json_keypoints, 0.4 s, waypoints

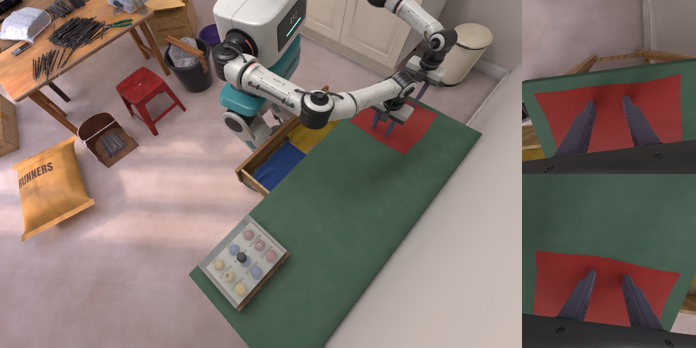R 539 -17 806, 2 10 -99, -97 23 1, 46. L 587 169 806, -3 -10 -99, 97 -23 -1, 46. Base. Camera 518 -750 1702, -30 35 -89, 86 49 -10
{"right": {"points": [537.2, -29.3, 925.6, 571.2, -24.8, 806.0, 506.9, -9.9, 806.5]}, "left": {"points": [590.2, 180.5, 925.6, 618.9, 161.0, 806.1, 554.6, 176.2, 806.4]}, "base": [0.0, 0.0, 0.000]}

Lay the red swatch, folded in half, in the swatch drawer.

{"right": {"points": [538.7, -29.7, 915.8, 573.3, -25.2, 796.3, 508.9, -10.3, 796.5]}, "left": {"points": [591.4, 179.8, 915.4, 620.9, 160.4, 796.0, 556.6, 175.6, 796.0]}, "base": [-0.1, 0.0, 0.000]}
